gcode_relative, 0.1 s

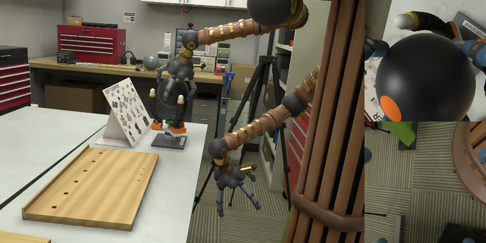R 361 16 620, 5 -52 -85, -13 85 -52, 195, tips 0 -110 179, 109 0 179, 0 109 179, -109 0 179. L 753 147 1019, 54 -7 -84, -67 -64 -38, 142, tips 0 83 179, 81 1 179, 0 -79 179, -80 1 179. Base. Camera -601 907 1311, 82 -50 -28, -50 -86 7

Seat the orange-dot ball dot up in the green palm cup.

T2 G91 G1 X0.7 Y0.1 Z-13.8 A0.2 B0.4 C0.0 S127.4
